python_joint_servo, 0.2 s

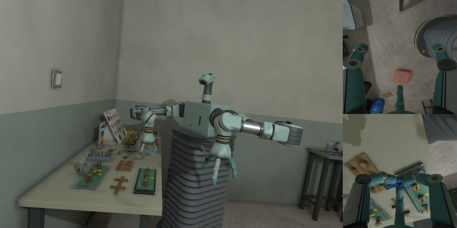R joints 81 24 -87 114 -135 113 138, 417 -60 84, 0 0 -100, -7 100 0, 16, tips 0 -17 132, 14 8 132, -14 8 132. L joints 74 90 -69 131 -125 114 -82, 301 423 150, 0 0 -100, 7 -100 0, 142, tips 0 82 147, 71 -41 147, -71 -41 147. Torso joints 342. Base. Camera 954 973 488, -55 -83 -11, -83 54 11
right.servo_j([1.418, 0.422, -1.525, 1.992, -2.353, 1.967, 2.416])
right.gripper.move(0.016)
right.move_thumb(0.000, -0.017, 0.132)
right.move_index(0.014, 0.008, 0.132)
right.move_middle(-0.014, 0.008, 0.132)
left.servo_j([1.296, 1.574, -1.210, 2.292, -2.175, 1.996, -1.438])
left.gripper.move(0.142)
left.move_thumb(0.000, 0.082, 0.147)
left.move_index(0.071, -0.041, 0.147)
left.move_middle(-0.071, -0.041, 0.147)
torso.move(0.342)
base.move(0.000, 0.000, 0.000)

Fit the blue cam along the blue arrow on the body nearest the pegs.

right.servo_j([1.418, 0.238, -1.533, 1.806, -2.358, 1.953, 2.397])
right.gripper.move(0.002)
right.move_thumb(0.000, -0.012, 0.130)
right.move_index(0.007, 0.004, 0.128)
right.move_middle(-0.008, 0.005, 0.128)
left.servo_j([1.296, 1.574, -1.210, 2.293, -2.175, 1.996, -1.437])
